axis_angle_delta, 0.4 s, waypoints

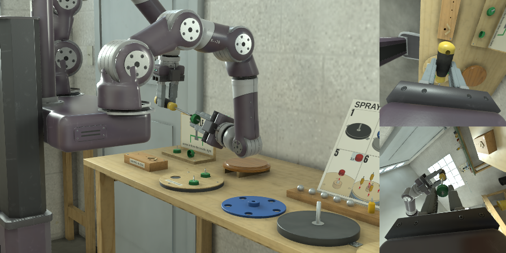R 416 6 202, 0 99 17, -37 16 -91, 28. L 413 173 238, -1 10 -99, 100 0 -1, 32. Base. Camera -526 -1237 447, 58 80 -17, 81 -59 1

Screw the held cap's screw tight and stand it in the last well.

right position: 0.0 0.0 0.0; rotation: 0.00 -0.99 -0.16 56.7; gripper: 2.0
left position: 0.0 0.0 0.0; rotation: -0.60 -0.21 0.77 0.6; gripper: 0.0
base: 0.0 0.0 0.0
